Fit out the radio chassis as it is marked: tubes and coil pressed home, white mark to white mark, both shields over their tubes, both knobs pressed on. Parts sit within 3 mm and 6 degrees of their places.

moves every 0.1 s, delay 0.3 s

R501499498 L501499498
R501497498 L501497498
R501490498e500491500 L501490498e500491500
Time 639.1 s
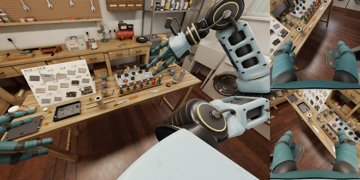C545 R526547340434571523527493596111t519434631i519566631m481566631r481434631e607559294 L431570276541568561576511436112t519566631i519434631m481434631r481566631e395575181

R500481499e500482500 L500481499e500482500
R500471499e500473501 L500472499e500473501
R500466498e499469503 L500466499e499469502
R500465498e499469503 L500466498e499469502
R500468498e499470502 L500469498e499471501
R500473499e500474500 L500474499e500474500
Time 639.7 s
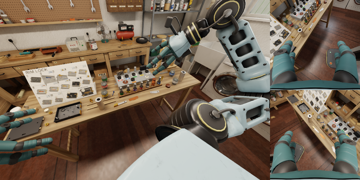C545 R526546340434571523527494596111t519434631i519566631m481566631r481434631e607559295 L431569276541568561576511436112t519566631i519434631m481434631r481566631e395575181

R501478499e501476496 L501478499e501476498
R501486499e501483495 L501485499e501482497
R501493498
hold
hold
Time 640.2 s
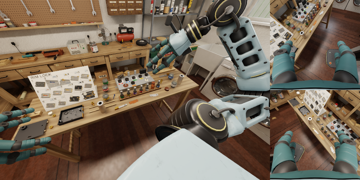C545 R526545340434571523527494596111t519434631i519566631m481566631r481434631e607559295 L431568276541568561576511436112t519566631i519434631m481434631r481566631e395574181

hold
B501500499
B507498495
B516496488
B525494480
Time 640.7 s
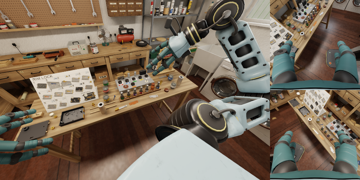C545 R526547340434571523527494596111t519434631i519566631m481566631r481434631e607559294 L431570276541568561576511436112t519566631i519434631m481434631r481566631e395575181

B533492473
B541489467
B548487462
B553486458
B556485456
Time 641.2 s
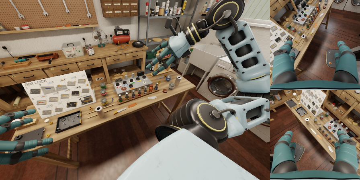C544 R526546340434571524527493596111t519434631i519566631m481566631r481434631e606560296 L430569276541568561576511436112t519566631i519434631m481434631r481566631e394575182

B558484454
B559484453
B558485453
B556485455
B552486459
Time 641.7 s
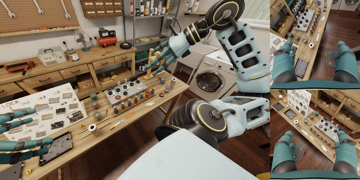C545 R526547340434571523527494596111t519434631i519566631m481566631r481434631e607559295 L431570276541568561576511436112t519566631i519434631m481434631r481566631e395575181

L502499497 B546488463
B539490468
B532492474
B524494482
B515496489
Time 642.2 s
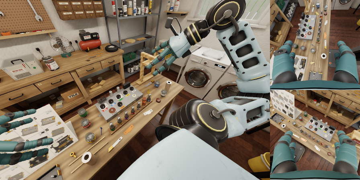C545 R526547340434572523527494596111t519434631i519566631m481566631r481434631e608559293 L431570276541568560576511436112t519566631i519434631m481434631r481566631e396574180

hold
hold
hold
hold
hold
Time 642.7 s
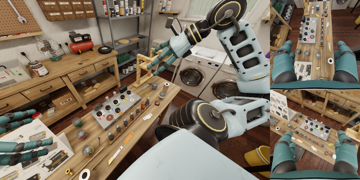C545 R526547339434571523527494596111t519434631i519566631m481566631r481434631e608560293 L431570275541568560576511436112t519566631i519434631m481434631r481566631e396574179

hold
hold
hold
hold
hold
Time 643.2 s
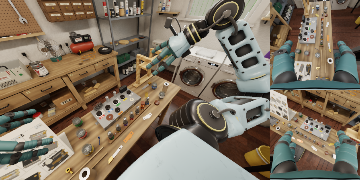C545 R526547340434571523527494596111t519434631i519566631m481566631r481434631e607559294 L431570276541568561576511436112t519566631i519434631m481434631r481566631e395575181

hold
hold
R489502502495498503500t500507500i500493500m500493500r500507500 L493507497499495495500t500493500i500507500m500507500r500493500
R477504504489496507500t500512500i500488500m500488500r500512500 L486514493498490490500t500488500i500512500m500512500r500488500
R462508506482495511500t500511500i500489500m500489500r500511500 L478523489496484484500t500488500i500512500m500512500r500488500
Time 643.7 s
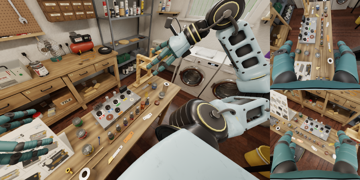C545 R526547340434571523527494596111t519434631i519566631m481566631r481434631e607559295 L431569276541568561576511436112t519566631i519434631m481434631r481566631e395575181

R452511508476495514500t500511499i500489499m500489499r500511499 L473528486495480480500t500489500i500511500m500511500r500489500
R445516509472496515500t500511500i500489500m500489500r500511500 L472531484494477477500t500489500i500511500m500511500r500489500
R442520510469497515500t500511500i500489500m500489500r500511500 L474530484495475475500t500489500i500511500m500511500r500489500
R441525509468499514500t500512500i500488500m500488500r500512500 L477528484495475475500t500489500i500511500m500511500r500489500
R441529507467500512500t500512500i500489500m500489500r500511500 L479525485495475475500t500489500i500511500m500511500r500489500
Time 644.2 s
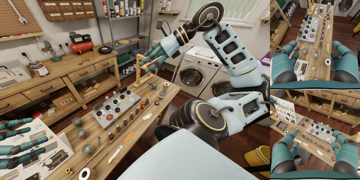C545 R516549342426567508522512597089t519448631i519553631m481553631r481447631e605557301 L425575274542564564585497448089t519552631i519447631m481447631r481553631e397576171

R442533505467502511500t500512500i500489500m500489500r500511500 L481522486496475475500t500496500i500511500m500511500r500489500
R442537502467503509500t500510500i500488500m500488500r500512500 L482521487496474475500t500495500i500504500m500504500r500496500
R442540499467504508500t500505500i500494500m500494500r500506500 L483519488497474475500i500505500m500505500r500495500
R443543495468505507500t500503500i500495500m500495500r500505500 L483517489497474475500t500491499i500513498m500513498r500487498
R444544491468507506500t500504499i500495499m500495499r500505499 L483516489498474475500t500499500i500502500m500502500r500498500
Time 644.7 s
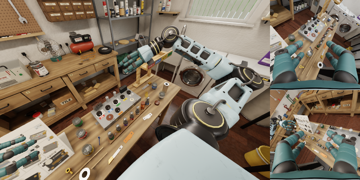C545 R492558345416550479513556582055t519466631i519537631m481537631r481463631e598554314 L415586268539555574590462480058t519536631i519462631m481462631r481538631e404572153

R446543488468509505500t500511497i500484496m500484496r500516496 L482515490498474476500i500499500m500499500r500501500
R449540486469512505500t500504499i500493499m500493499r500507499 L480516490498473476500
R454536486469515504500t500497501i500502501m500502501r500498501 L479515489498473477500t500501500i500498500m500498500r500502500
R462532491471519502500 L478515488498472477500
R471528496472522499500r500495501 L477515487498472477500
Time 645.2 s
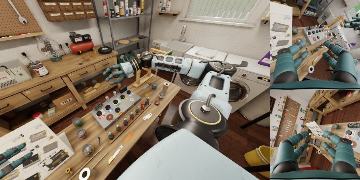C545 R468574343410529467510587548034t519476630i519526630m481526630r481474630e586555327 L408593265528546584572432512047t519532631i519469631m481469631r481531631e408555144

R481527503474524496500 L476516486499471477500
R490527508475525493500i500501500m500501500 L476516485499471478500
R499529512476525490500 L475517484499471478500
R506531513478524488500 L475517483499471479500
R513535513479523485500 L475518482499471479500
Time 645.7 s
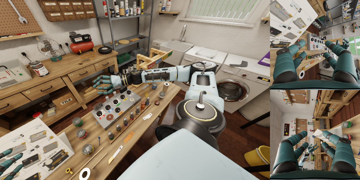C545 R453587341403515481514599506038t519473631i519527631m481527631r481473631e578558333 L399599261509542590537414536050t519533631i519467631m481467631r481533631e411547142

R518538512479522483500 L475519480499471479500
R524540510479521482500 L475520479499471479500
R529542507479521480500 L475521477499470480500
R534543503480520479500 L475521475499470480500
R537543499480519477500 L476522474499469480500
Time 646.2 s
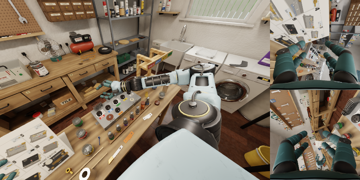C545 R455600347405530507526591469038t519473631i519527631m481527631r481473631e579560332 L387607255485544589493410543050t519533631i519467631m481467631r481533631e413548140

R541542495480518477500 L477522472499469481500
R545541491480517476500 L478523471499469481500
R548540487480516475500 L478523470499469482500
R551537483480515475500 L479523469500469482500
R552533479480514475500 L481523469500468482500
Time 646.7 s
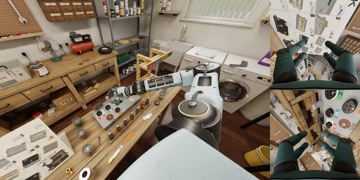C545 R468618349422559519536568436038t519473631i519527631m481527631r481473631e583559330 L376615245464552577452419532050t519533631i519467631m481467631r481533631e414549139

R552529477481512475500 L482522468500468482500
R546522478483510478500 L484521468500468482500
R537516481487508482500 L485521467500468483500
R524509487492505488500 L487520468500468483500
L488519469500468483500
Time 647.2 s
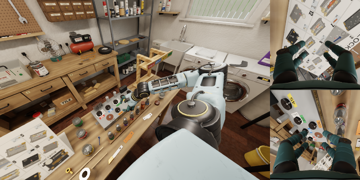C545 R489633343450586512538534414038t519473631i519527631m481527631r481473631e586557327 L367625233449564558424435504050t519533631i519467631m481467631r481533631e414549139

L489517470500468483500
L490515471501468484500
R501500500 L492513473501468484500
L493511475502468484500
L494509478503468484500
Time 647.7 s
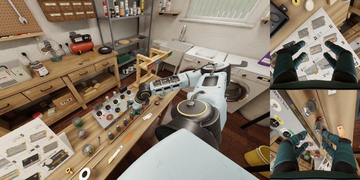C545 R499638338465594505535518408038t519473631i519527631m481527631r481473631e587556326 L361634220445577534417455468050t519533631i519467631m481467631r481533631e413551140

L494506480503468484500
L494503484504468484500
L494500488505470484500
L495498492505474486500
L497497495505479489500
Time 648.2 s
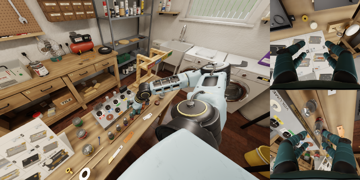C545 R499638338466594505535518408038t519473631i519527631m481527631r481473631e587556326 L358639209454588514432474432050t519533631i519467631m481467631r481533631e412553141

L498497497503487493500
hold
hold
hold
hold
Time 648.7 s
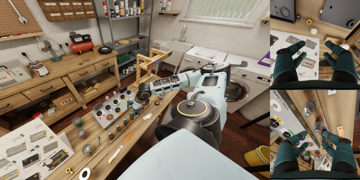C545 R499638338466594505535518408038t519473631i519527631m481527631r481473631e587556326 L356639206467594506456490411050t519533631i519467631m481467631r481533631e410555143

hold
hold
L501499499
hold
R502500499
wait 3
R501508499499500501500t500501500i500499500m500499500r500501500
R501518499t500509498i500486497m500486497r500513497
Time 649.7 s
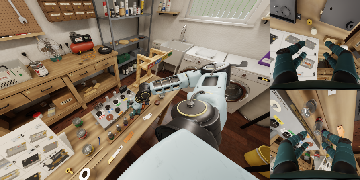C545 R499638338466594505535518408038t519473631i519527631m481527631r481473631e588556326 L356638206468595505457491410050t519533631i519467631m481467631r481533631e410555143

R501527498t500504500i500496500m500496500r500504500
R501531498500500500500t500512496i500481494m500481494r500518494
R501528499t500498501i500503501m500503501r500497501
R501523499
hold
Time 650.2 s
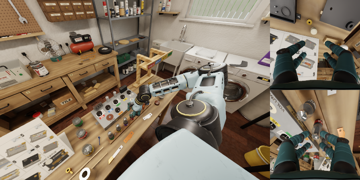C545 R499644337465594504535517408026t519478630i519520630m481520630r481480630e586557327 L356638206468595505457491410050t519533631i519467631m481467631r481533631e410555143

R501507499
hold
hold
hold
Rt500505500i500495500m500495500r500505500
